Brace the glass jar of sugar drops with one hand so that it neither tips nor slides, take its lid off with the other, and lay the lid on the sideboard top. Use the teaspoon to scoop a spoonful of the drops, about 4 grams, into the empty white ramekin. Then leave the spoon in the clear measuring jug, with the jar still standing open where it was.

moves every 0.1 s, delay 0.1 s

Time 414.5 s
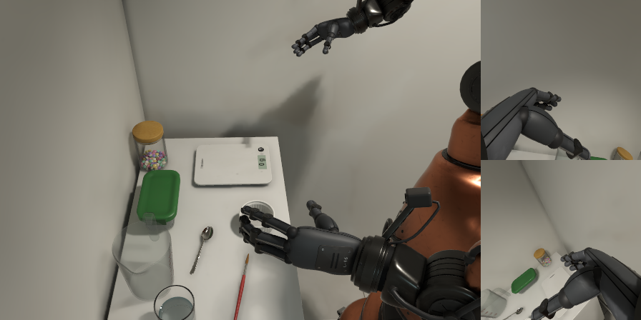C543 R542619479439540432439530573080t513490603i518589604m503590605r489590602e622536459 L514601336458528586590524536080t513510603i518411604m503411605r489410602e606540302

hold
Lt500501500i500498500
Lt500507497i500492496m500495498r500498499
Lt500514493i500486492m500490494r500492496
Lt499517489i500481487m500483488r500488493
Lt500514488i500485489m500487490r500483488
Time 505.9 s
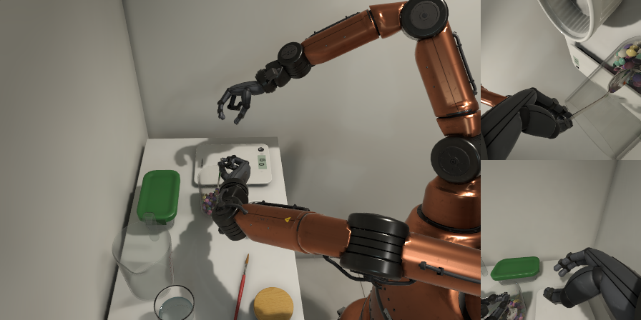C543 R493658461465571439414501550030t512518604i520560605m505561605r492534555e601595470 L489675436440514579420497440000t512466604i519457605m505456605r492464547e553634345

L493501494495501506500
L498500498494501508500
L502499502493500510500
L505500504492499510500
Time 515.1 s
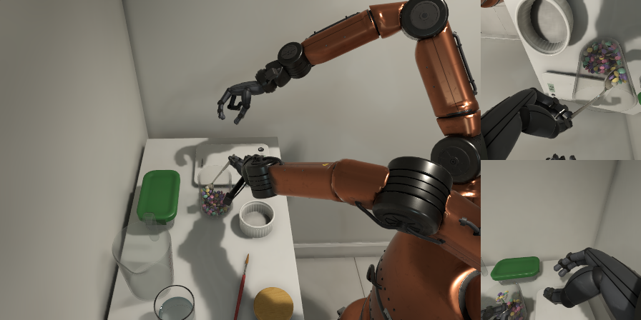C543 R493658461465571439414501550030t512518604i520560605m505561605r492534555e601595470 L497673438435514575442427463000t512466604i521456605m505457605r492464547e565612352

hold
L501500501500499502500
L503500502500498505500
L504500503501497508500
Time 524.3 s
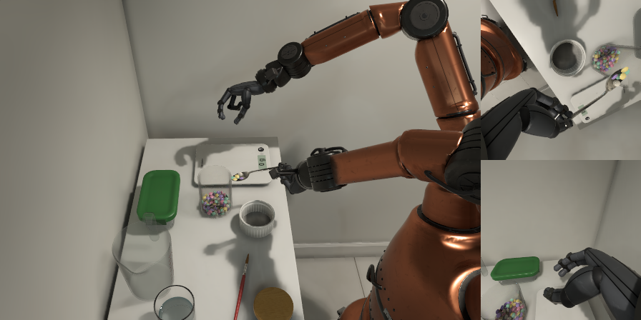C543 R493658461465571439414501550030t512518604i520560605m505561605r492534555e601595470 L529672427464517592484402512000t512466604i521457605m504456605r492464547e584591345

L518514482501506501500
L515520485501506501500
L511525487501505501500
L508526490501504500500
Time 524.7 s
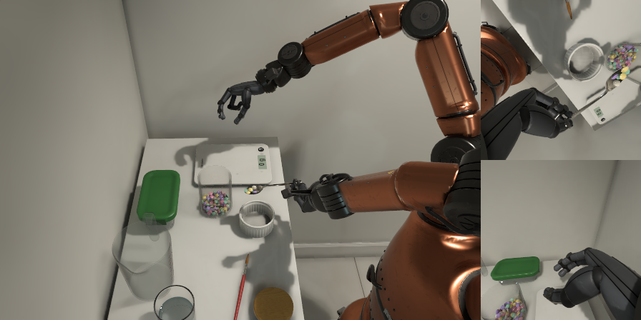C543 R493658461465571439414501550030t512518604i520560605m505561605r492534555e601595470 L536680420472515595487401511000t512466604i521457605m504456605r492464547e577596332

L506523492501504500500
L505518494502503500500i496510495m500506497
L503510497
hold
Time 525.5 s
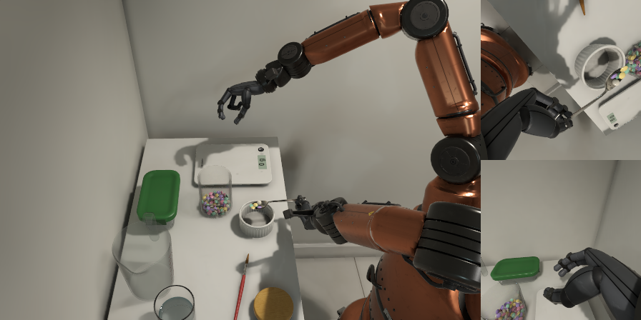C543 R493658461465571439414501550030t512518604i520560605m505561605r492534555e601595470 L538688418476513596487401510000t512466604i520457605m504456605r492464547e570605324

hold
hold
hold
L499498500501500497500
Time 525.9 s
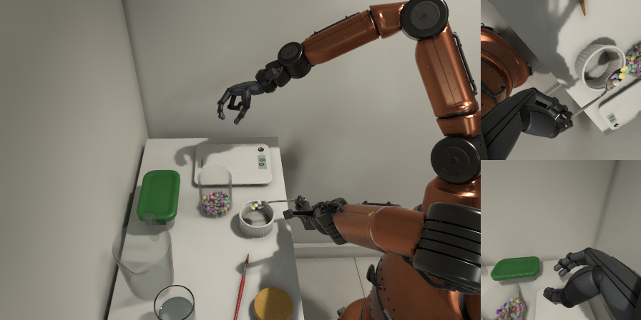C543 R493658461465571439414501550030t512518604i520560605m505561605r492534555e601595470 L538688417476513596487401510000t512466604i520457605m504456605r492464547e570605324

L499495500502500492500
L498492500503499488500
L498491500504499485500
L497491499505499483500
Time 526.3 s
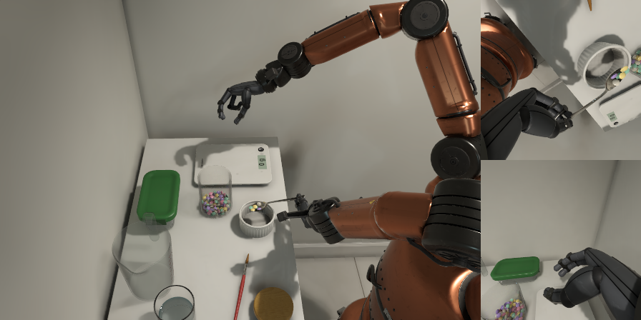C543 R493658462465571439414501551030t512518604i520560605m505561605r492534555e601595470 L537685417477512597470405505000t512466604i520457605m504456605r492464547e573600331

L497490499504499483500
L496491499504499483500
L494491499504499483500
L491492499504500483500
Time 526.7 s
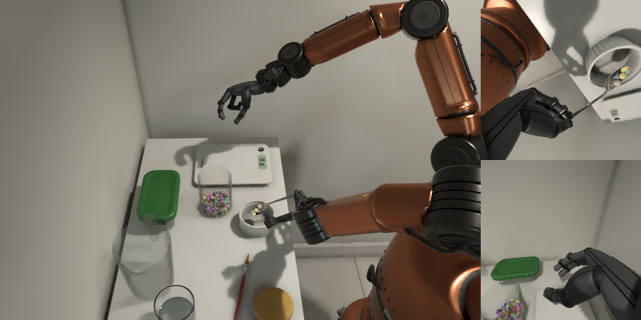C543 R493658461465571439414501550030t512518604i520560605m505561605r492534555e601595470 L535681417479512597446416499000t512466604i520457605m504456605r492464547e573600334

L488493499504499483500
L488493498503499483500
L488492497503499483500t503484493i497511495
L488492498503499483500
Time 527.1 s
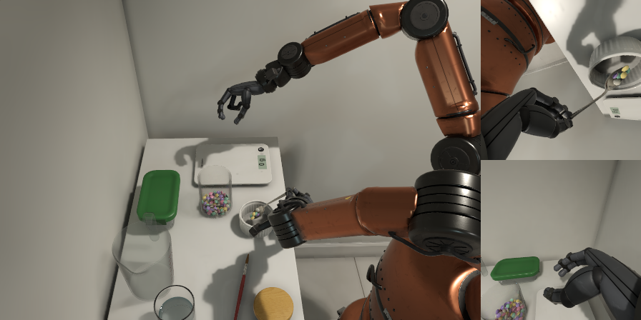C543 R493658461465571439414501550030t512518604i520560605m505561605r492534555e601595470 L530678416481513597426433494000t512466604i521457605m504456605r492464547e569604336

L488493499503499482500
L487493499504499483500
L488492498504499483500
L489493498503499485500
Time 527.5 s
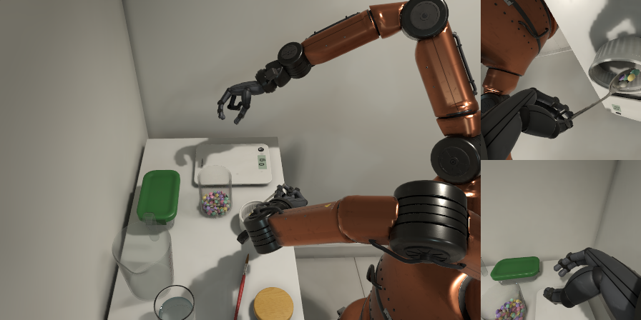C543 R493658461465571439414501551030t512518604i520560605m505561605r492534555e601595470 L525675416483513598411455490000t513467604i522458604m504456605r492464547e564611337

L491494499502499487500
L494496500502499491500
L496497500502499495500
hold
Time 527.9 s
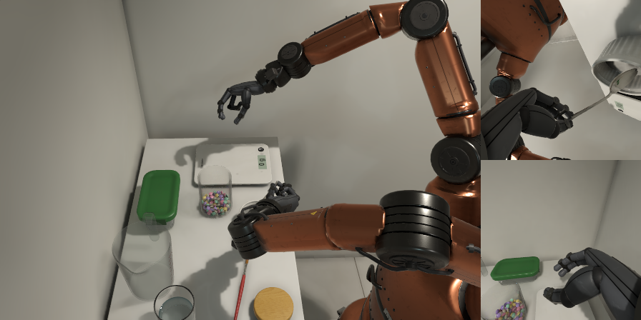C543 R493658461465571439414501550030t512518604i520560605m505561605r492534555e601595470 L521673415484513598406469488000t512467604i522458604m504456605r492464547e561615338

hold
L500500500500500500500
hold
Lt504483493i495511495m500507497
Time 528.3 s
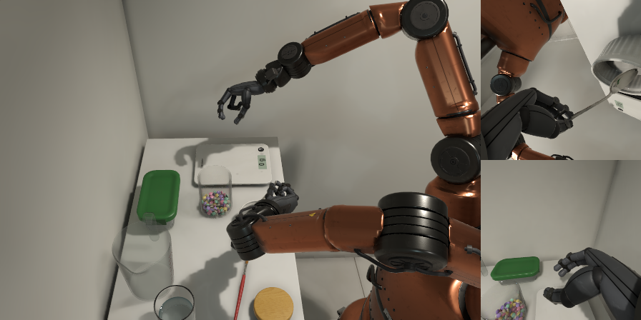C543 R493658461465571439414501550030t512518604i520560605m505561605r492534555e601595470 L521673415484513598406469488000t512467604i522458604m504456605r492464547e561616338

hold
hold
hold
Ri500501500
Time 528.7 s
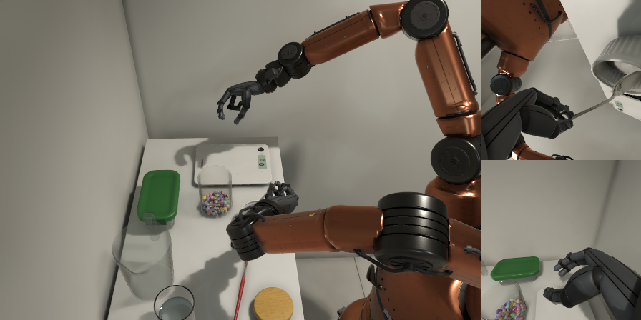C543 R493658461465571439414501550030t512518604i520560605m505561605r492534555e601595470 L521673415483513598406469488000t513467604i523459604m505456606r492464547e561616338

Rt500492501i500511500m500505500r500500502
Rt500474499i500528496m500520499r499503518
Rt499461492i499541489m499537493r498528539
Rt499462486i498537485m498541487r497560535 Li494511494m500508495
Rt500474485i498523487r499572513
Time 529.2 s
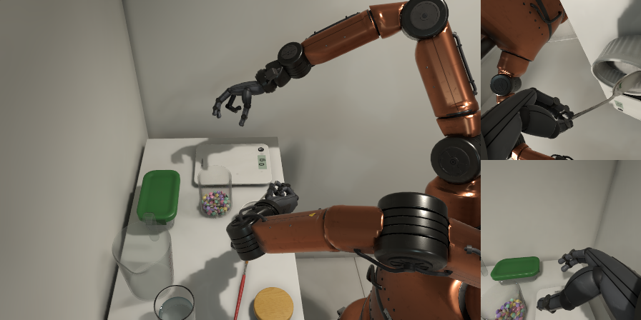C543 R493658461465571439414501550080t512488602i519594600m505588603r490546586e601595470 L521673415483513598406469488000t513467604i522459604m505456606r492464547e561615338

Rt501487490m499515492
Rt501495495m500506496r501523491 Lt505483493i499509496m499506497
Rr500508495
Rt500503504i500492507m500491507r500496504 L501495499
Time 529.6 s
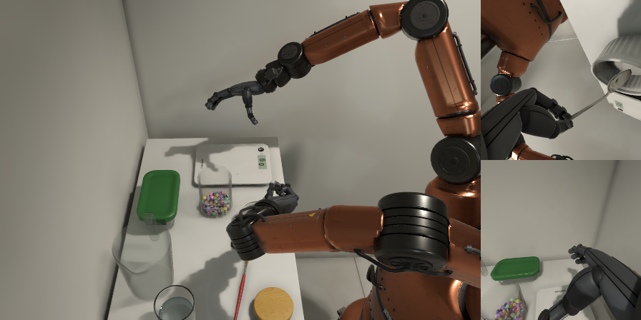C543 R493658461465571439414501550080t513469590i518610589m503610592r490609589e601595470 L521673415483513598406469488000t513467604i518458605m506457605r492464547e561615338

Rt500511509i500488510m500489509r500489508 L501482499
Rt500507506i500499501m500499500r500494504 L498469499500498499500t504482493i498511495
Rt500499498i500500499m500500499r500498502 L491462495501492497500
Rt500502501i500496502m500497502r500497502 L484461490502487495500
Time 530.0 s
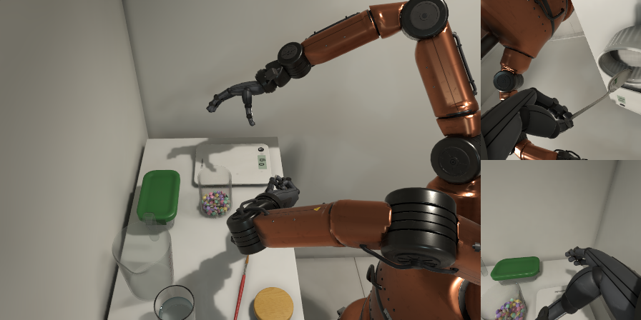C543 R493658461465571439414501550080t513477596i518603595m503604597r490602595e601595470 L520664415481513597406470485000t514467604i521458605m506456605r492464547e565610336

Rt500500499i500496503m500495503 L481467487502484494500t503482492i495511494
Rt500502501i500497503m500496503 L480474487502483493500
Rt500501501i500498502 L478477487502483493500
Rt500502501m500499501 L478479487502483493500
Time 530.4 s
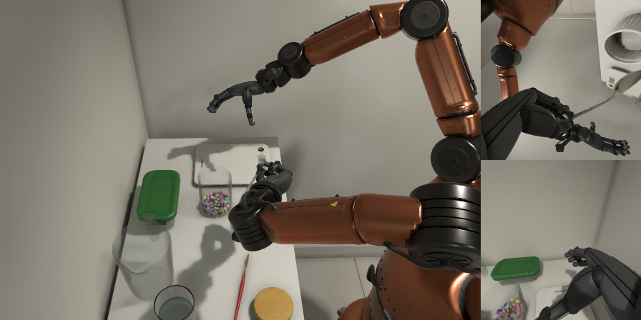C543 R493658461465571439414501550080t513476595i518600598m503600599r490599597e601595470 L511650409459513590410480462000t514467604i522460604m506456605r492464547e570604331

Rt500503502 L479482487502482493500
Rt500504503i500496502m500498501 L479484487502482494500
Rt500512505i500492503m500495501 L479486487502482494500
R500502498500501501500t500500501i500500499m500501500 L479488488502482493500
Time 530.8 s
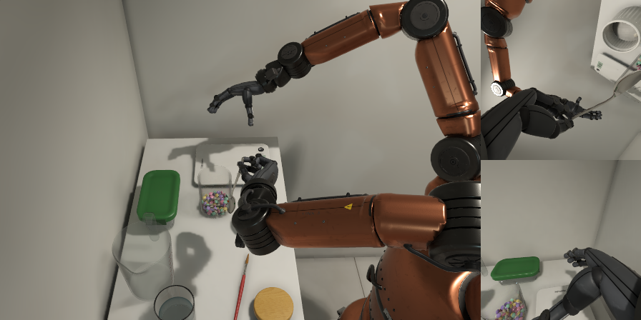C543 R493658461465571439414501550080t513480599i518597600m503598600r490599597e601595470 L501643403438516577421490439000t513467604i522460604m506456605r492464547e574600328

R501508494498503503500t500498499m500502500 L478489488502482493500
R503513490496505504500i500505498 L478490488502483494500
R504516488495506504500 L478491488502483494500
R504516487495507504500e510536539 L479492488503482494500
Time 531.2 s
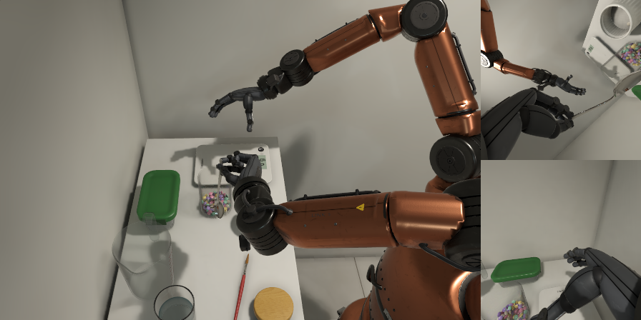C543 R493662458458567438417499555080t513481599i518598599m503599601r490599597e604601479 L490639397422522559440500420000t513467604i522460604m506456605r492464547e577597327

R504515488495507505500 L478493488502482493500
R504514488495507505500 L478493489502482493500
R503514487494507505500 L478493488502482494500
R502514487494507505500 L478494487502482493500
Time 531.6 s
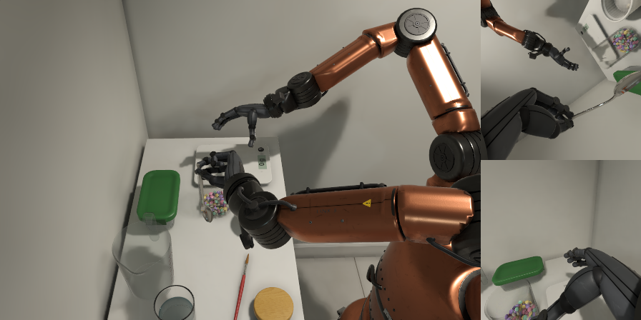C543 R495669453448559438423499564080t513481599i518598599m503599601r490599597e606621494 L480636391412529537464508407000t513467604i522460604m506456605r492464547e578596328

R503515487495507505500 L477494488502483493500
R503516487495507505500 L477495489502483494500
R503516487495507505500 L477497489502482494500
R503515486495506505500 L478498489502482493500
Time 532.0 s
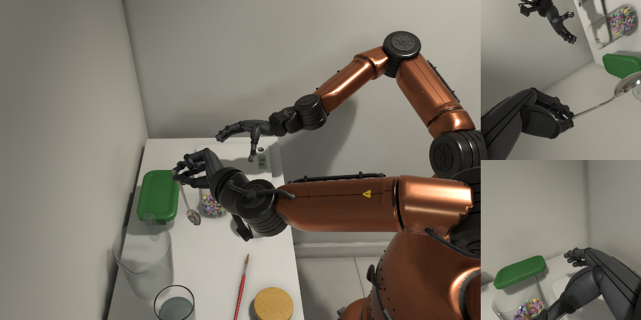C543 R496676447437550440431498572080t513481599i518598599m503599601r490599597e604640500 L469635385408538514490513401000t513467604i522460604m506456605r492464547e577596331

R503515487495506505500e491543503 L477499488502483493500
R503515488495507505500 L477501488502483494500
R503513489495506504500 L476504489502482494500
R502510491497504503500 L476506488502482493500t504481492i495509496m499507496
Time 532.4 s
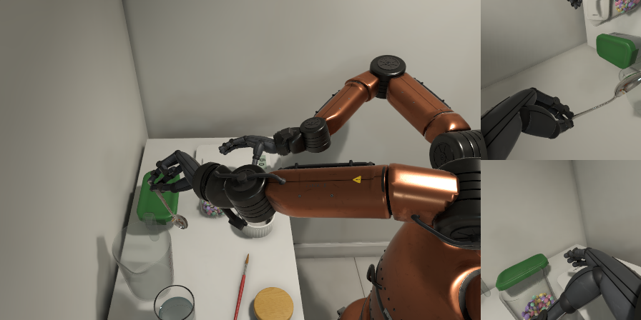C543 R497682442428540444438499579080t513481599i518598599m503599601r490599597e600657501 L459636379412547491518515403000t513467604i522460604m506456605r492464547e574599338

L476507488502482493500
L476509489502483494500
L477509490502484494500
L480508491502485495500
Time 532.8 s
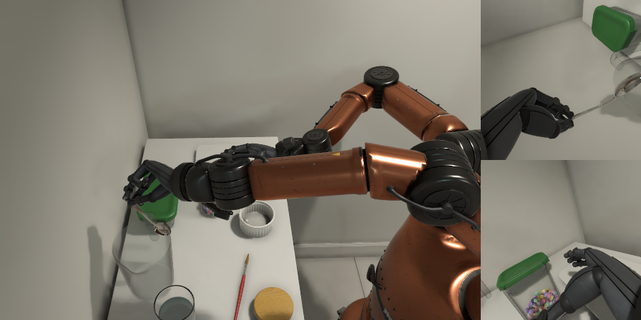C543 R497684440426538445440500580080t513481599i518598599m503599601r490599597e599659500 L449640373423556470544514412000t514467604i522460604m506456605r492464547e568608357

L486505495501489496500
L492503497501493497500
L497502498501496499500
hold
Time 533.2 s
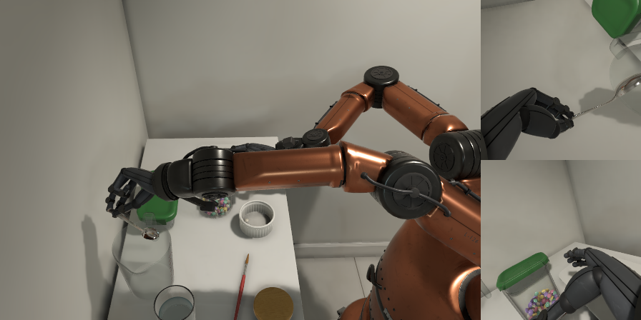C543 R497684440426538445440500580080t513481599i518598599m503599601r490599597e599659500 L443643370431561461558512419000t514467604i522460604m506456605r492464547e564618363

hold
R504500497497499499500 L501512499
R507500494494499497500 L501525499499500500500
R508500493494499497500 L501532500499500499500
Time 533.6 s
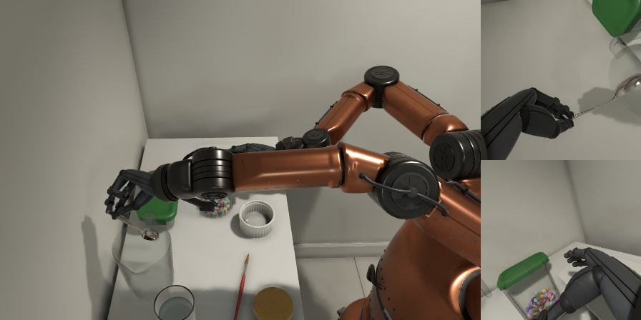C543 R498684439427537443440503580080t513481599i518598599m503599601r490599597e600659501 L443647370432561460558513420000t514467604i522460604m506456605r492464547e565617363

R507500494494498497500 L501536499
R507500494494498497500 L502537499499500499500
R508499494494498497500 L502535500t505481491
R508499494494498497500 L501529500500500499500
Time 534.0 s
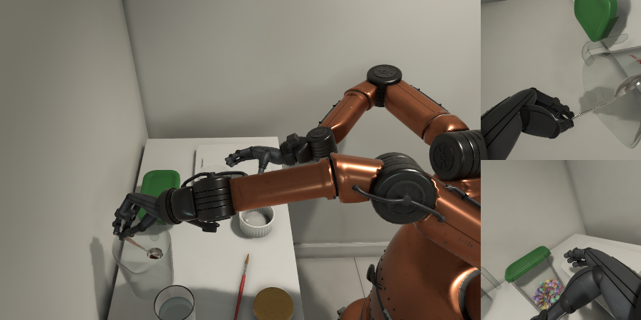C543 R501684436430535438438513578080t513481599i518598599m503599601r490599597e602658501 L444662370432561459558511419000t514467604i522460604m506456605r492464547e563619361

R507500494494498497500 L501523499
R507500494495498497500 L501519500500500499500
R506500495496499497500 L500517499
L500517500
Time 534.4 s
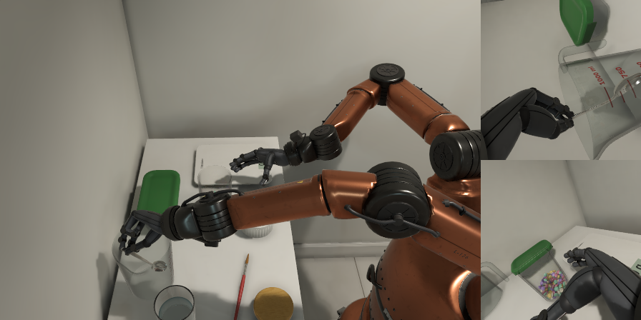C543 R505684434433533433437522574080t513481599i518598599m503599601r490599597e603657502 L444672370433562459558510419000t514467604i523459604m506456605r492464547e560621356

R501499499 L500517499
L500515499e494508485
L500513500e495508490
L501508500500500500500
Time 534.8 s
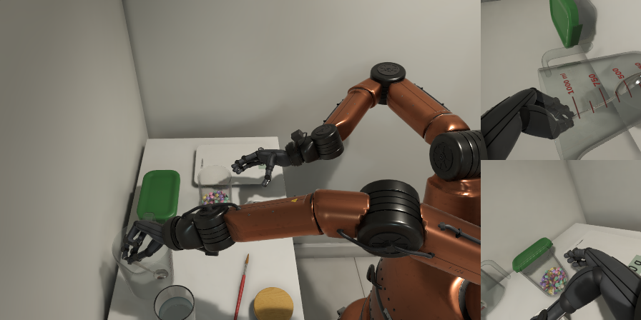C543 R505684433433533433437524574080t513481599i518598599m503599601r490599597e603657502 L444680370433562459558510419000t514467604i522459604m506456605r492464547e557624349

L500502499
hold
hold
R493501502503500502500 Lt503485494i495507496m499506497
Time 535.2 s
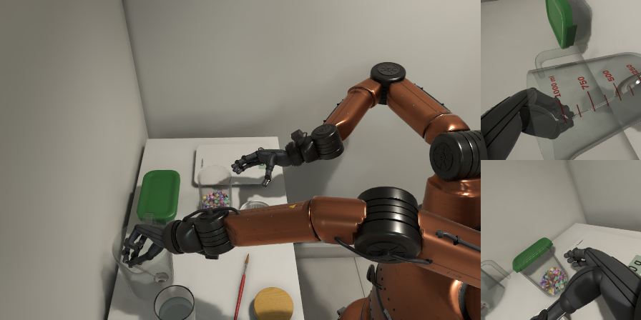C543 R505683433433533433437524574080t513481599i518598599m503599601r490599597e603657502 L444681370433562459558510419000t514467604i522459604m506456605r492464547e557625348

R485503504507501505500e490511496 Lt501495498i498502499m500502499
R480504505510503506500 Lt500501500i501499500m500499500
R479505505510503506500 Lt500503500i502498500m500496500
R479505502509502505500 Lt500505500i502496500m500495500
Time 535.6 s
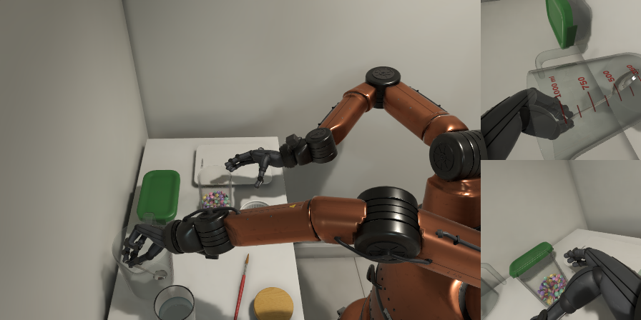C543 R498685435429535439438511578080t513481599i518598599m503599601r490599597e598661500 L444681370433562459558510419000t514469604i523458605m506455605r492464547e557624348

R481506499507502504500 Lt500510500i501487500m500489500r500501504
R484507496504502502500 Lt499507500i499488500m500491500r500502505
R487507494502501501500 L501498500t499504500i497492500r500502506
R488507493 L502489501r500501505
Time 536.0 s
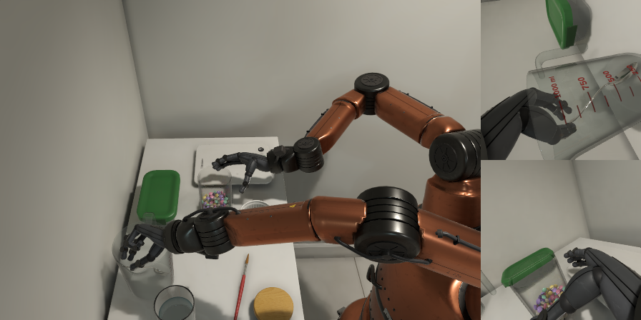C543 R490688435426537443439501580080t513481599i518598599m503599601r490599597e591664496 L444681370433562459558510419019t513477604i523446605m506445605r492466551e557624348

R489507492e488510492 L503480502
R490507492e489511492 L504475503
R491506493 L505473503t500506500i499493500m500494500r500500501
R495503495 L509470505t500510500i499489500m500490500
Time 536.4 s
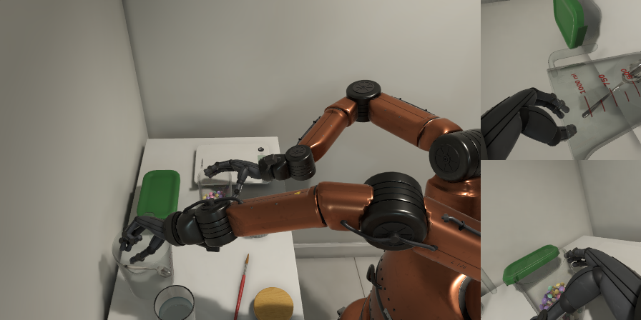C543 R485691431426537444439500580080t513481599i518598599m503599601r490599597e586668493 L445673371433562459558510419021t513478604i521445605m506444605r492466555e562619356

Rt500504503i500494504m500493504r500495503 L515469508
Rt500512506i500488507m500487505r500489505 L521468512
Rt500512505i500487506m500486504r500489505 L525468515
Rt500514503i500487503m500488501r500490503 L527470516
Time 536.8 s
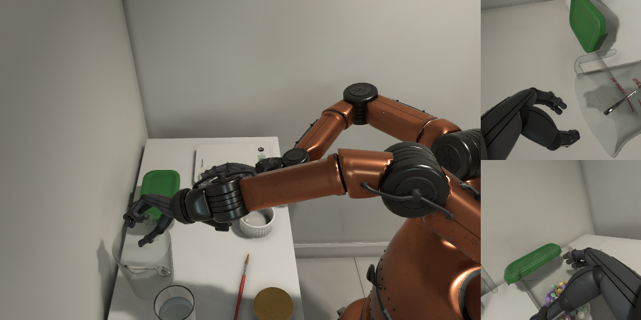C543 R484692430426537444439500580080t513487602i518592603m503590605r490592600e585668492 L452659375433562459558510419040t513487604i520434605m506434605r492466555e571608365

R500500500t500509502i500497501m500502499r500496501 L525472514
Rt500520504i499492502m500502500 L519479510
Rt501531504i499487503m500499501 L513486507
Rt501531504i499486503 L506493503
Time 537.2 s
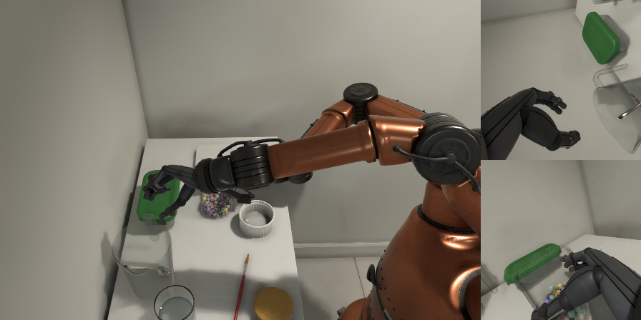C543 R484692430426537443439501580080t512490603i518588605m503587605r490586602e585668492 L462648381433562459559510420041t513487604i520434605m506434605r492466555e581602371

hold
Rt501530503
hold
hold
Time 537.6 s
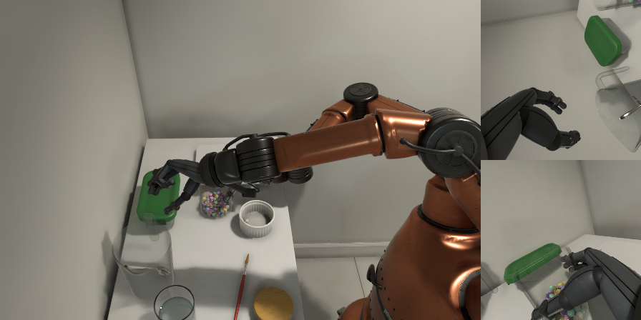C543 R485692430426537443439501579080t513491603i518589604m503584606r490586602e585668492 L463647381433562459559510420041t513487604i520434605m506434605r492466555e581602372

hold
R499489503t501542501i499479504m500495500
R499479507t502545500i499477504m500494500
R498477515500502501500m500493500
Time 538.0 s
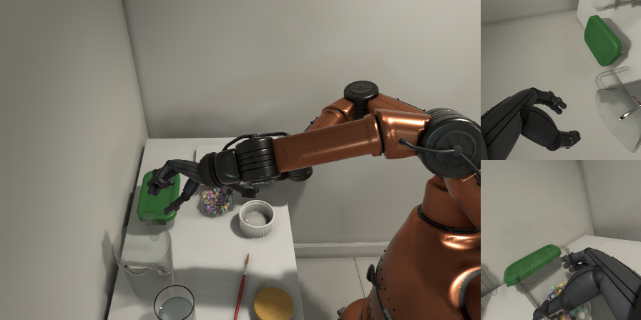C543 R484688432426537444440501580080t509492604i517588605m503585606r490586602e586664493 L463647381433562459559510420041t513487604i520434605m506434605r492466555e581602372

R496481525500504501500t507544499i500477503r500493501
R493489533500506500500e510494506
R491495537500507500500
R489499539500508500500i499477503m500492500r500497501
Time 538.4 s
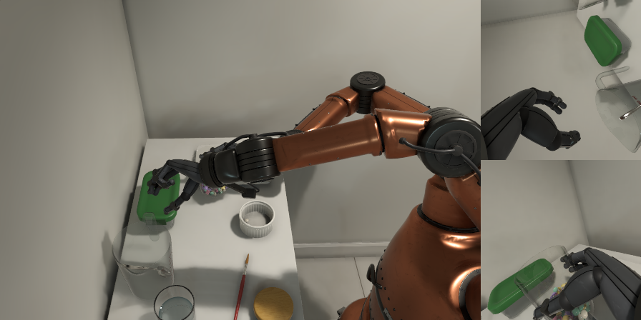C543 R481684446422537450446501584080t511493604i517588605m503585606r490585602e590661496 L463647381433562459559510420041t513487604i520434605m506434605r492466555e581601371

R487499537500508500500 L501500500
R481499535500509500500
R476499531500509500500t505543499i500477503r500494501
R470499524500508500500e481504489
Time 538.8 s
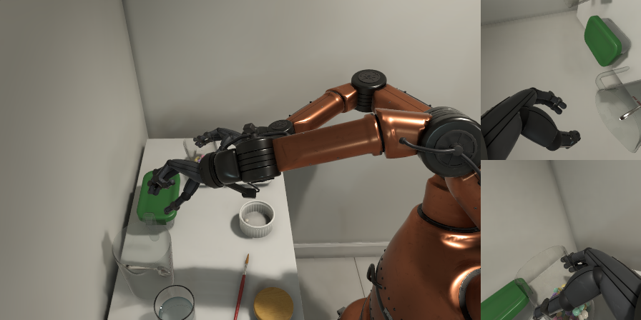C543 R472684461416537460458501591080t511493604i517588604m503584606r489585603e588659495 L463647382433562459559510420041t513487604i520434605m506434605r492466555e581601371

R466500519501508500500e475507484
R464500515500508500500
R462499512500508501500
R463500510500508501500
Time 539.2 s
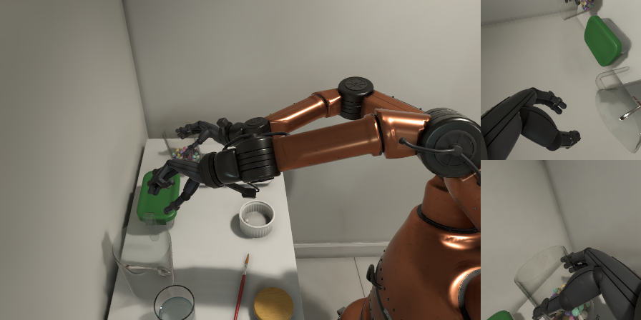C543 R456684469412537471469501595080t512492604i517588604m503584605r489584603e576662486 L463647381433562459559510420041t513487604i520434605m506434605r492466555e581602372

R465501509500507500500
R472503506500505500500
R479504503500504500500
R484507502500503500500
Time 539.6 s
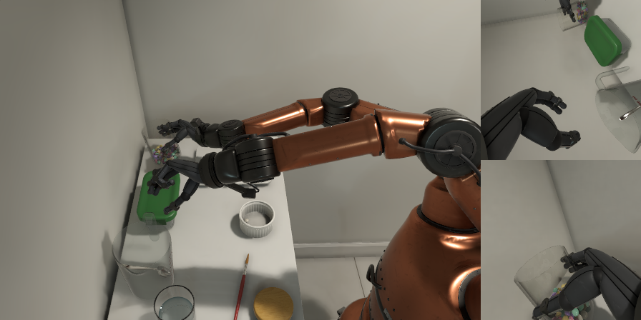C543 R443686472410537478476501597080t512492604i517588604m503584605r489584603e565663475 L463647381433562459559510420041t513487604i520434605m506434605r492466555e581602372

R486508501501502500500
R487509500
R489508499500501500500
R495504499
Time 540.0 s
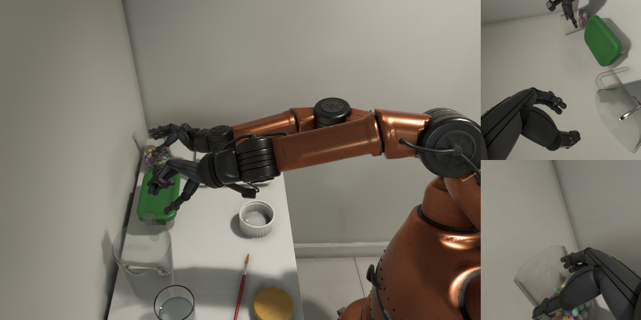C543 R437691473409537480478500598080t513492604i517588604m503584605r489584603e560666467 L463647381433562459559510420041t513487604i520434605m506434605r492466555e581602372

R499501500
hold
Rt501543499i500478503m501492500
hold
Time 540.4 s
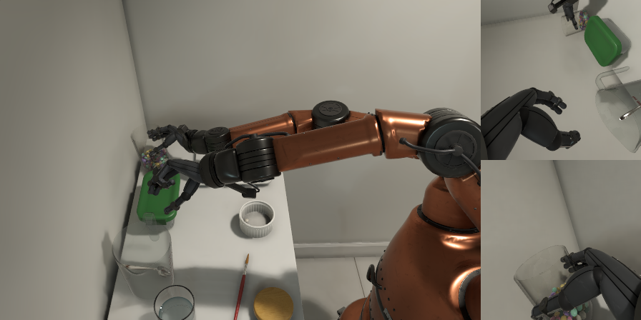C543 R436691473409537480479500598080t514492604i517588604m503584606r489584603e559666466 L463647381433562459559510420041t513487604i520434605m506434605r492466555e581602372

R500501499
R500504499
R500506500
R499507500t500542499i500478503
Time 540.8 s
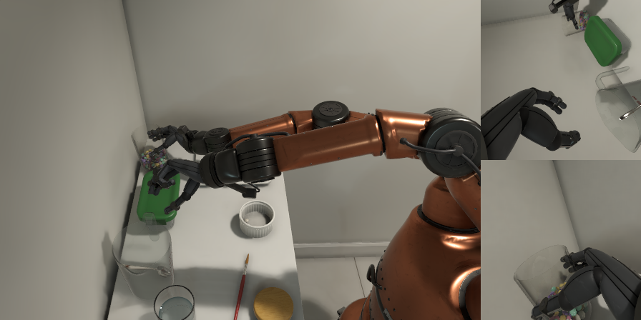C543 R436692473409537480479500598080t514492604i517588605m504584606r490583603e559666466 L463647381433562459559510420041t513487604i520434605m506434605r492466555e581602372

R499507500i500478503r500497500
R500508499
R500499500500500500500t499542499i499478503r499500500
Ri498478503r500502500
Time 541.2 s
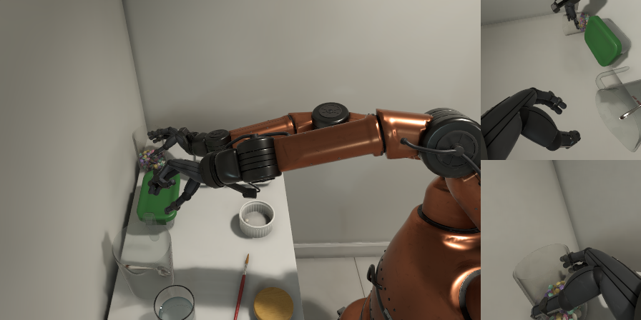C543 R436692473409536480479500598080t514493604i519588605m505584606r489583603e559667466 L463647381433562459559510420041t513487604i520434605m506434605r492466555e581602372

hold
Ri499478503r501497500
Ri500478503r500495501
R500500500
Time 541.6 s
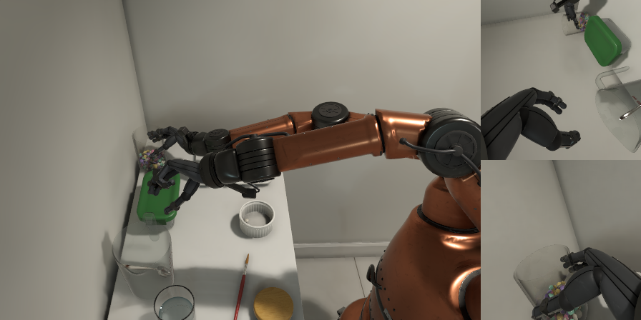C543 R436692473409536480479500598080t513492604i518588605m504584606r490583603e559667466 L463647381433562459559510420041t513487604i520434605m506434605r492466555e581602372

Rr500501500
R500499500500500500500r500499500
Rt499542499r500497500
hold
Ri499479503r500499500
Rt500532502i499485504m499494501r501500500
Rt500510502i500495502m500498500r501500500
Rt500499500i500501500m500501500r500501500
Rt500497500i500504499m500503500r500503500
Rt500497499i500506498m500505500r499505500
